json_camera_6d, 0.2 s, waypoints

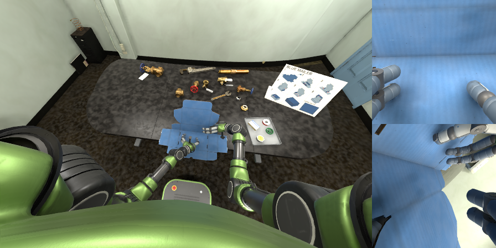R 147 28 912, -91 3 41, -38 34 -86, 76, tips 0 -48 145, 12 45 147, -12 46 147. L 35 104 950, 12 -44 89, 98 22 -2, 76, tips 0 47 146, 12 -46 147, -12 -46 147. Base. Camera 1644, 0 -50 -86
{"right": {"position": [0.147, 0.028, 0.912], "rotation": [0.168, 0.941, 0.294, -0.378, 0.337, -0.862], "gripper": 0.076, "thumb": [0.000, -0.048, 0.145], "index": [0.012, 0.045, 0.147], "middle": [-0.012, 0.046, 0.147]}, "left": {"position": [0.035, 0.104, 0.950], "rotation": [0.186, -0.871, -0.454, 0.976, 0.219, -0.019], "gripper": 0.076, "thumb": [0.000, 0.047, 0.146], "index": [0.012, -0.046, 0.147], "middle": [-0.012, -0.046, 0.147]}, "base": [0.000, 0.000, 0.000]}

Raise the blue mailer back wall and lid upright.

{"right": {"position": [0.147, 0.060, 0.890], "rotation": [0.155, 0.869, 0.471, -0.305, 0.495, -0.813], "gripper": 0.072, "thumb": [0.000, -0.044, 0.145], "index": [0.012, 0.046, 0.147], "middle": [-0.012, 0.046, 0.147]}, "left": {"position": [0.033, 0.108, 0.956], "rotation": [0.199, -0.875, -0.442, 0.975, 0.222, 0.000], "gripper": 0.077, "thumb": [0.000, 0.048, 0.146], "index": [0.012, -0.046, 0.147], "middle": [-0.012, -0.045, 0.147]}, "base": [0.000, 0.000, 0.000]}
